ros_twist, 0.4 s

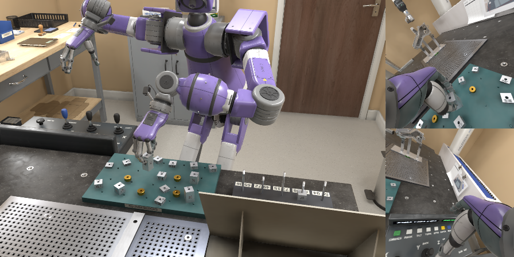R 351 -332 272, 0 0 -100, 95 -30 0, 96, tips 15 -12 123, 21 106 124, 4 106 125, -13 107 122. L 528 72 112, 1 -1 -100, -100 2 -1, 19, tips 14 -29 125, 24 -63 126, 6 -64 125, -10 -42 56. Camera 1225 640 695, -76 -44 -48, -50 87 -1

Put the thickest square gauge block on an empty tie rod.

right_twist: {linear: {x: 0.000, y: 0.000, z: 0.000}, angular: {x: 0.00, y: 0.00, z: 0.00}}
right_gripper: {position: 0.096}
right_thumb: {thumb_x: 0.000, thumb_y: 0.000, thumb_z: 0.000}
right_index: {index_x: 0.000, index_y: 0.000, index_z: 0.000}
right_middle: {middle_x: 0.000, middle_y: 0.000, middle_z: 0.000}
right_ring: {ring_x: 0.000, ring_y: 0.000, ring_z: 0.000}
left_twist: {linear: {x: -0.068, y: 0.213, z: 0.042}, angular: {x: -0.01, y: 0.02, z: 0.20}}
left_gripper: {position: 0.004}
left_thumb: {thumb_x: 0.000, thumb_y: 0.000, thumb_z: 0.000}
left_index: {index_x: 0.000, index_y: 0.000, index_z: 0.000}
left_middle: {middle_x: 0.000, middle_y: 0.000, middle_z: 0.000}
left_ring: {ring_x: 0.000, ring_y: 0.000, ring_z: 0.000}
